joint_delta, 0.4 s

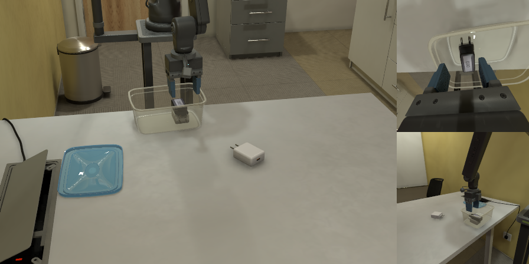R joints -10 33 124 0 22 2, 350 15 105, 0 0 -100, 14 -99 0, 61. Camera 1662 -155 721, -86 14 -50, 16 99 0

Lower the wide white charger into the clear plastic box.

R455579299497623448519
